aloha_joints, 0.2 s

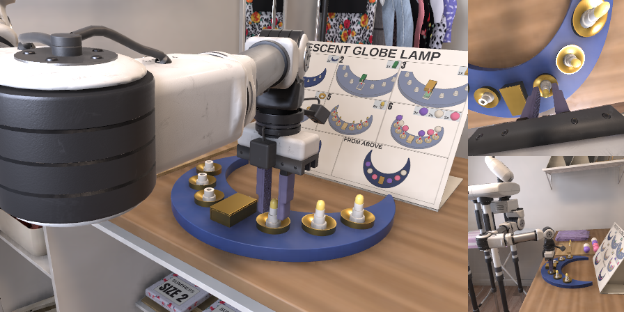R joints 104 86 -91 126 -94 92 20, 534 -259 54, 0 0 -100, 3 -100 0, 24. Torso joints 614. Base. Camera 72 -578 337, 71 61 -34, 66 -75 1
[1.821, 1.497, -1.580, 2.191, -1.635, 1.606, 0.343, 0.22, 0.614, 0.000, 0.000, 0.000]

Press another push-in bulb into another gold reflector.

[1.821, 1.498, -1.579, 2.191, -1.635, 1.606, 0.343, 0.22, 0.614, 0.000, 0.000, 0.000]
